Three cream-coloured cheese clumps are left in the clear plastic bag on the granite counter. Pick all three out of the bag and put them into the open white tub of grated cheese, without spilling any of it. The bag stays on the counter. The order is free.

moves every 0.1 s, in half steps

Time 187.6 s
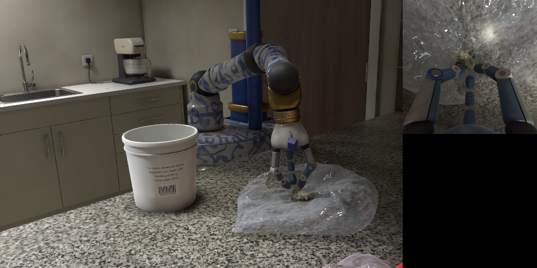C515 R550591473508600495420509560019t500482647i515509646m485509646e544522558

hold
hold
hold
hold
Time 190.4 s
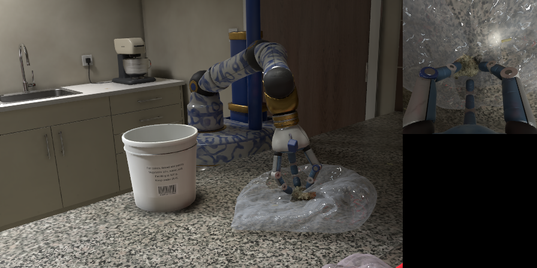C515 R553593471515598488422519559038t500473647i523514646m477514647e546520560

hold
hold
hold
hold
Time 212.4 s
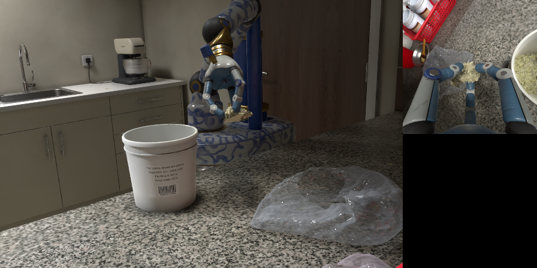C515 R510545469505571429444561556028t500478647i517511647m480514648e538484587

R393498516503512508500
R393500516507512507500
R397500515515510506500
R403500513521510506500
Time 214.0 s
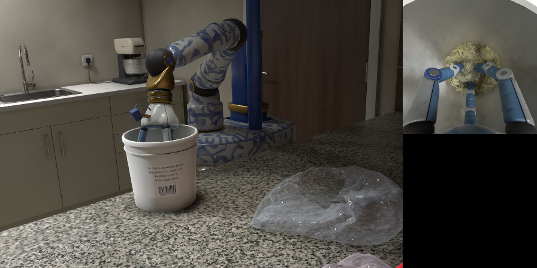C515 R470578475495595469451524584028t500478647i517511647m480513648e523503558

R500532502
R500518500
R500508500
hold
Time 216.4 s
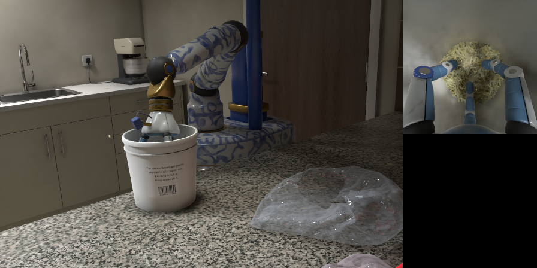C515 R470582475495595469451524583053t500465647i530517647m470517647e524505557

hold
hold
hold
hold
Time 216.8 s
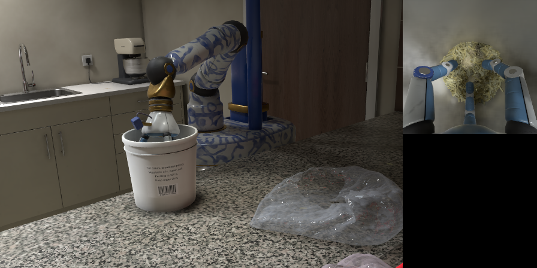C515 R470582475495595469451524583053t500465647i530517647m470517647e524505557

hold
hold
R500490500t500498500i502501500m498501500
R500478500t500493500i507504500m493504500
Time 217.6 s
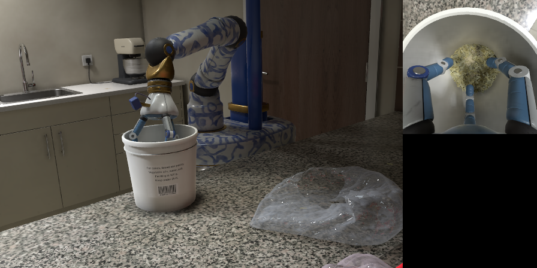C515 R470568475494595469450524583071t500456647i538522647m462522647e523501559

R498412502494500503500
R501408506488500503500
R504406514480500504500e510448551
R505408524474502505500
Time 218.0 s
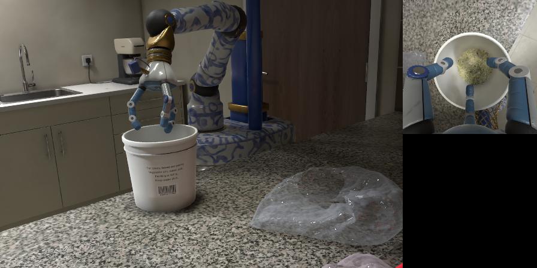C515 R470549477492591459450532580072t500456647i538522647m462522647e524493566

R506414540468502505500
R509420549468500505500
R510432553470500505500
R507446547476500505500
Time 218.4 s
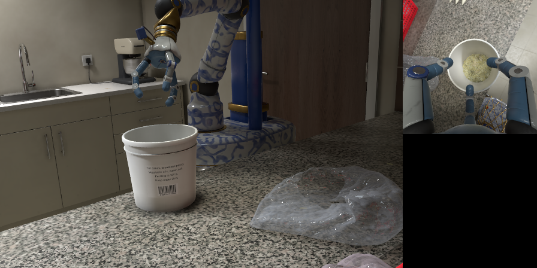C515 R472533486489579439449548571072t500456647i538522647m462522647e528480586

R506462536484500504500
R505476524490500503500
R503490510
R502496502498502500500
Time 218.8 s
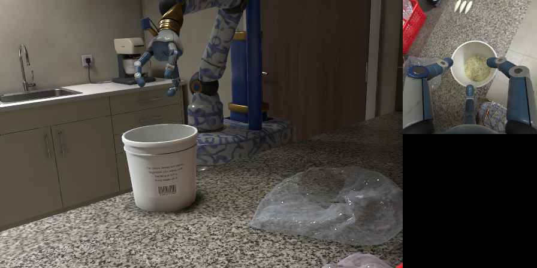C515 R473529490487574434448551568072t500456647i538522647m462522647e529475597

hold
R500500500500500500500
hold
hold
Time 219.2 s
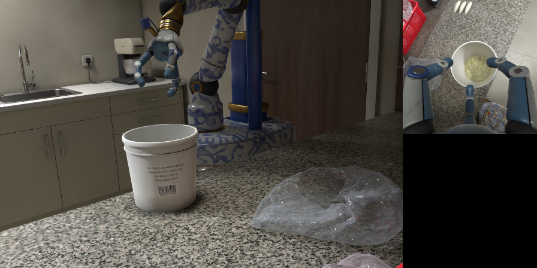C515 R473529490487574434448551568072t500456647i538522647m462522647e529475597

hold
hold
hold
hold
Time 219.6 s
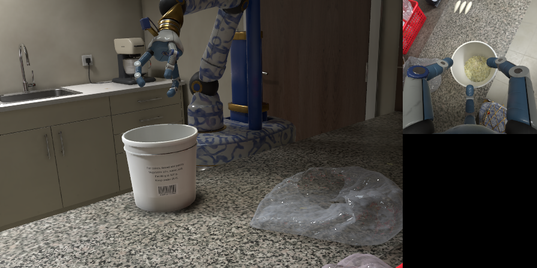C515 R473529490487574434448551568072t500456647i538522647m462522647e529475597

hold
hold
hold
hold
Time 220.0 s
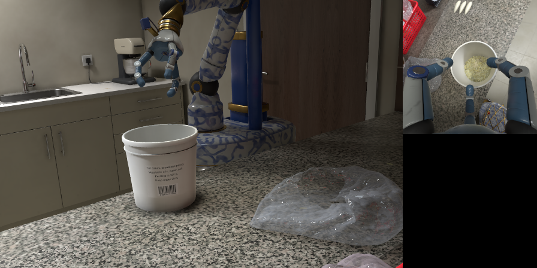C515 R473529490487574434448551568072t500456647i538522647m462522647e529475597

hold
hold
hold
hold
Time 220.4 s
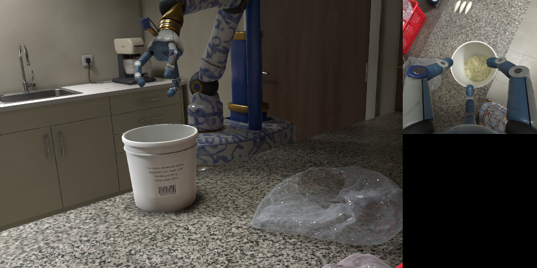C515 R473529490487574434448551568072t500456647i538522647m462522647e529475597

hold
hold
hold
hold
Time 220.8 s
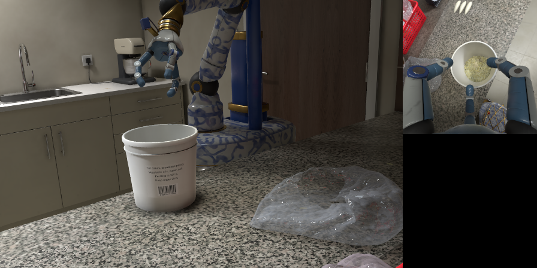C515 R473529490487574434448551568072t500456647i538522647m462522647e529475597

hold
hold
hold
hold
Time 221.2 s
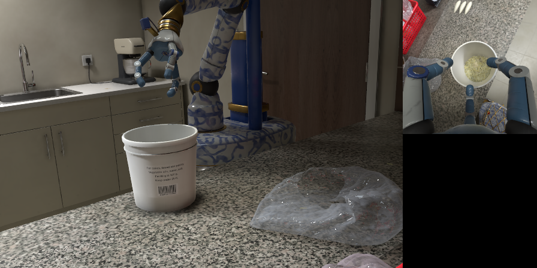C515 R473529490487574434448551568072t500456647i538522647m462522647e529475597

hold
hold
hold
hold
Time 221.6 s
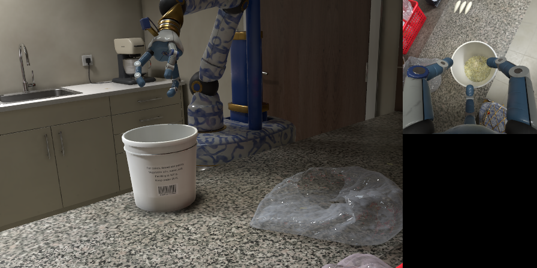C515 R473529490487574434448551568072t500456647i538522647m462522647e529475597

hold
hold
hold
hold
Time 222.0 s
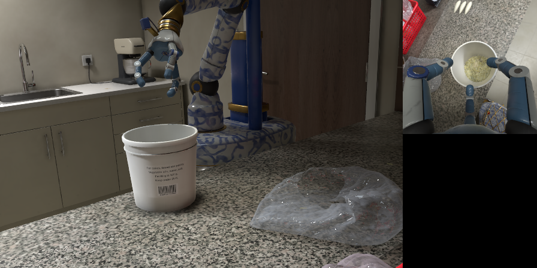C515 R473529490487574434448551568072t500456647i538522647m462522647e529475597

hold
hold
hold
hold
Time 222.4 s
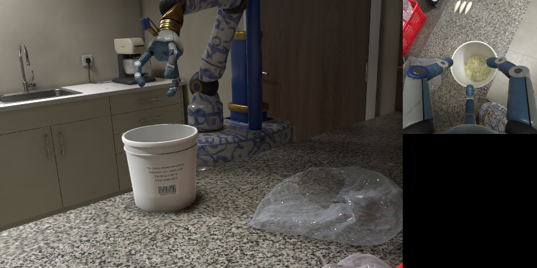C515 R473529490487574434448551568072t500456647i538522647m462522647e529475597

hold
hold
hold
hold
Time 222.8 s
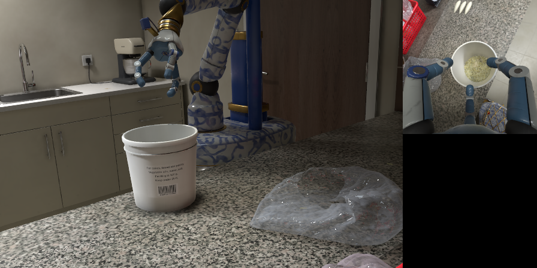C515 R473529490487574434448551568072t500456647i538522647m462522647e529475597

hold
hold
hold
hold
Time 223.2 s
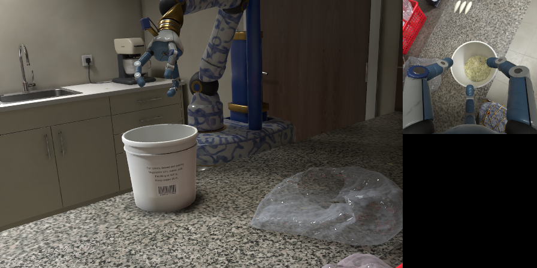C515 R473529490487574434448551568072t500456647i538522647m462522647e529475597

hold
hold
hold
hold
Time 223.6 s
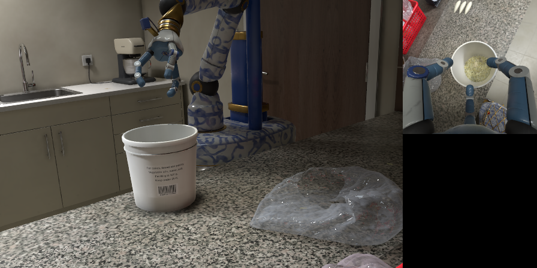C515 R473529490487574434448551568072t500456647i538522647m462522647e529475597

hold
hold
hold
hold
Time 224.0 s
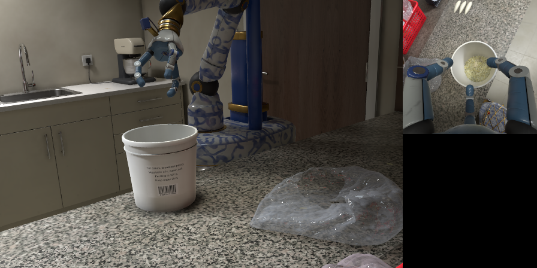C515 R473529490487574434448551568072t500456647i538522647m462522647e529475597

hold
hold
hold
hold
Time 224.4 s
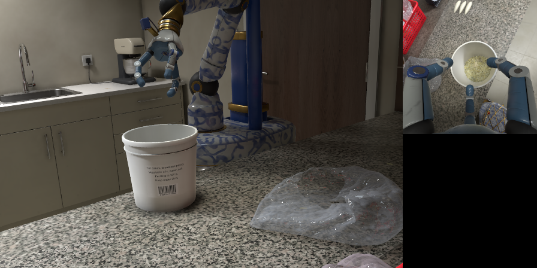C515 R473529490487574434448551568072t500456647i538522647m462522647e529475597

hold
hold
hold
hold
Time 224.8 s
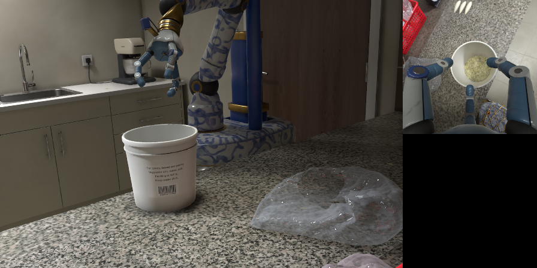C515 R473529490487574434448551568072t500456647i538522647m462522647e529475597

hold
hold
hold
hold
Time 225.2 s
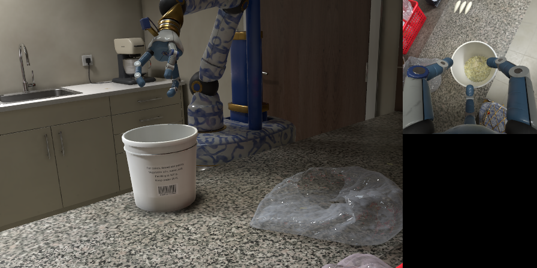C515 R473529490487574434448551568072t500456647i538522647m462522647e529475597

hold
hold
hold
hold
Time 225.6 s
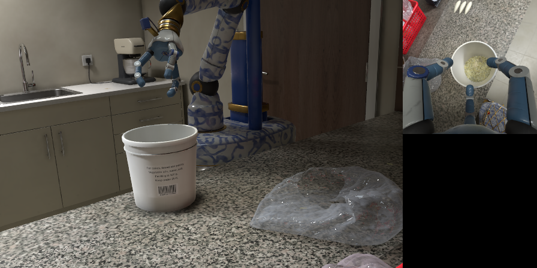C515 R473529490487574434448551568072t500456647i538522647m462522647e529475597

hold
hold
hold
hold
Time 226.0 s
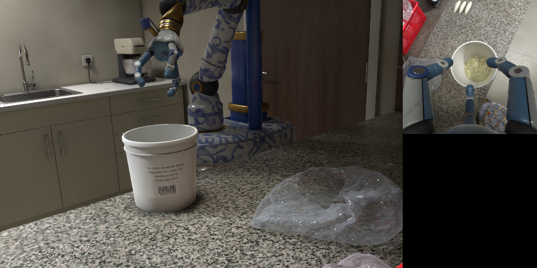C515 R473529490487574434448551568072t500456647i538522647m462522647e529475597

hold
hold
hold
hold
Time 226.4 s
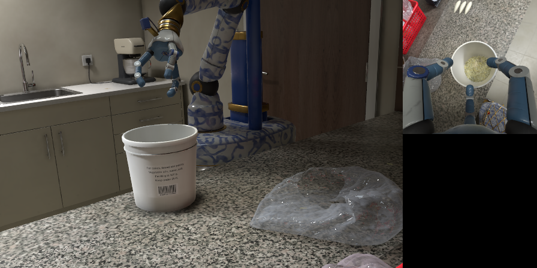C515 R473529490487574434448551568072t500456647i538522647m462522647e529475597

hold
hold
hold
hold
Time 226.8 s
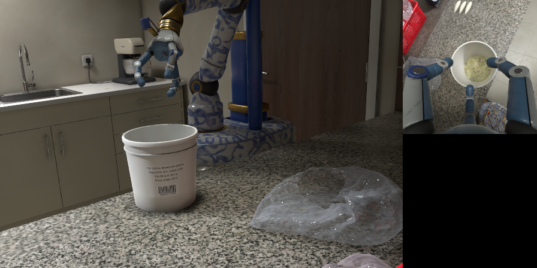C515 R473529490487574434448551568072t500456647i538522647m462522647e529475597

hold
hold
hold
hold
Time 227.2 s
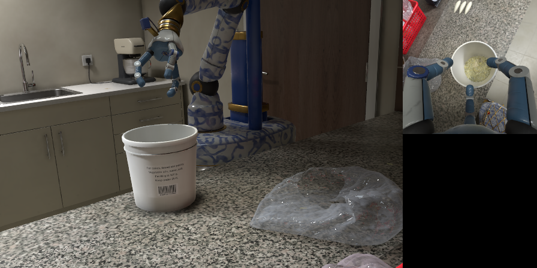C515 R473529490487574434448551568072t500456647i538522647m462522647e529475597

hold
hold
hold
hold
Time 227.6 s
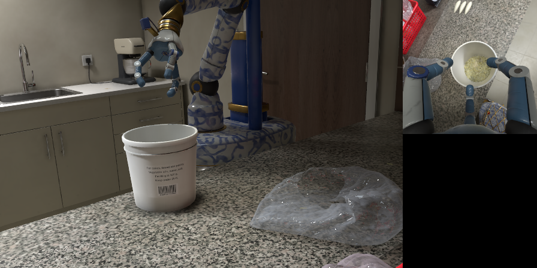C515 R473529490487574434448551568072t500456647i538522647m462522647e529475597

done
